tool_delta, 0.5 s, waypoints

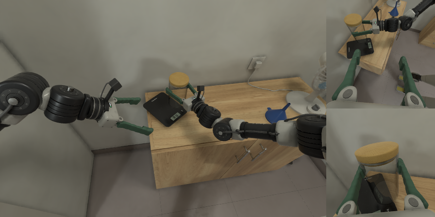R 75 576 615, -50 10 86, 86 0 50, 102. L -76 460 342, 67 66 35, 38 10 -92, 124. Camera 731, 0 78 63, 100 0 0

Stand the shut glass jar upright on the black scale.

R491423531516500498491 L501500499
